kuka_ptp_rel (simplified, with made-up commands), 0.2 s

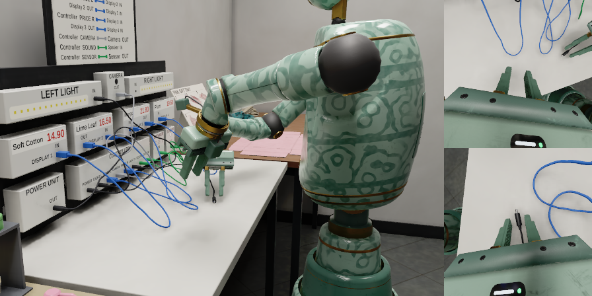R joints 49 6 -64 90 88 -94 -14, 386 105 27, -13 48 -87, 95 32 3, 28. L joints 77 101 -85 138 90 -55 26, 365 354 158, 44 -25 -86, -49 -87 0, 28. Torso joints 334. Base. Camera 36 1252 425, 27 -94 -22, -96 -27 0

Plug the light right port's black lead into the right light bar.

R: PTP_REL {A1 -0.38, A2 -0.08, A3 -0.01, A4 -0.64, A5 -0.48, A6 0.55, A7 -0.84}
